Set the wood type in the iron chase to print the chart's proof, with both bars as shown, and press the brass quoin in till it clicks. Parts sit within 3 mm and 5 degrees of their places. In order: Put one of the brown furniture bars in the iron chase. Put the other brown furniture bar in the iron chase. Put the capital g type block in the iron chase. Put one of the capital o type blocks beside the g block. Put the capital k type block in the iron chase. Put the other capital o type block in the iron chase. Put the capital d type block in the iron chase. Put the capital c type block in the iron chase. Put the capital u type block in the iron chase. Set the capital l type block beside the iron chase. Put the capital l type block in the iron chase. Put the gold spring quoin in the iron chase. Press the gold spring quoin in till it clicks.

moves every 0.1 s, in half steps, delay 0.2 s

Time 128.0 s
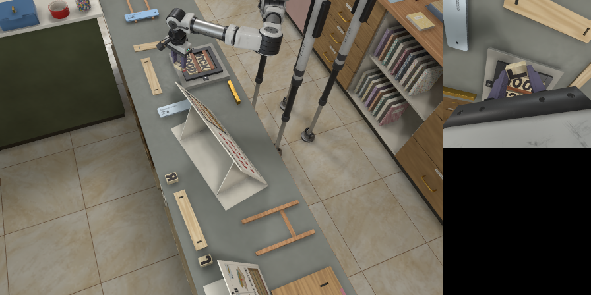C557 R465780539499600499415500553041e553722514

R556518592503412497500e505492503
R544518573502428499500e501504498
R529514548502452499500
R517508528502472499500
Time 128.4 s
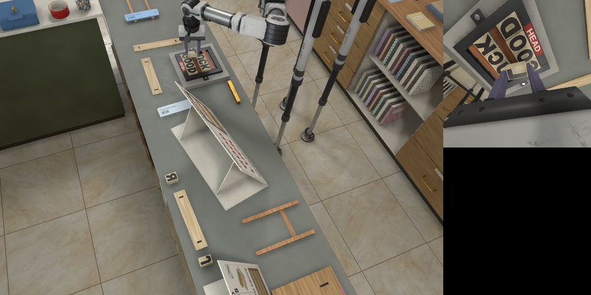C557 R478782560500600499401500486041e556714516

R508504512502488499500
R503502503500496500500
R500500500
hold
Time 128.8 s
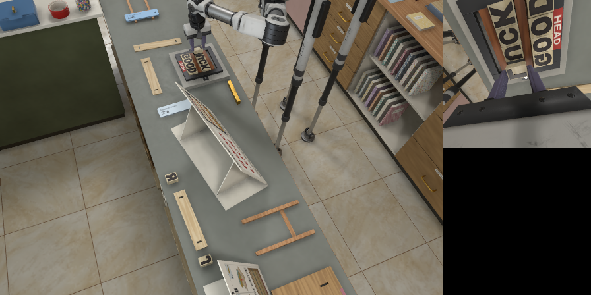C557 R482784567500600500407500463041e556714516

hold
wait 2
R500502500
R501506502
R499508504499502498500
